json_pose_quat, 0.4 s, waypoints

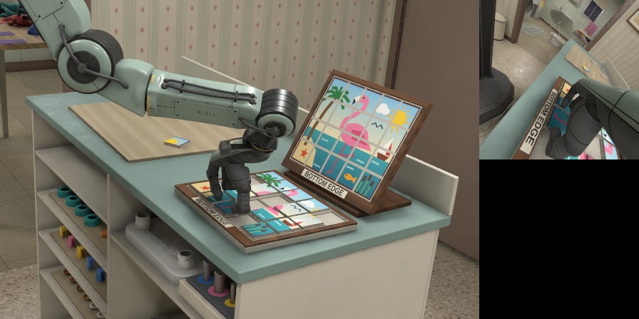R 552 1 26, 0 0 -100, -38 93 0, 32, tips 22 22 130, 22 91 131, 8 54 76, -14 52 67. Base. Camera 377 -1286 611, 14 93 -35, 99 -12 7
{"arm": {"position": [0.552, 0.001, 0.026], "rotation": [0.000, -0.192, 0.981, -0.002], "gripper": 0.032, "thumb": [0.022, 0.022, 0.130], "index": [0.022, 0.091, 0.131], "middle": [0.008, 0.054, 0.076], "ring": [-0.014, 0.052, 0.067]}, "base": [0.000, 0.000, 0.000]}

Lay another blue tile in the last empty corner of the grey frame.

{"arm": {"position": [0.545, 0.037, 0.052], "rotation": [0.001, -0.146, 0.989, -0.001], "gripper": 0.030, "thumb": [0.022, 0.023, 0.129], "index": [0.021, 0.090, 0.131], "middle": [0.008, 0.053, 0.086], "ring": [-0.014, 0.050, 0.076]}, "base": [0.001, 0.000, -0.001]}
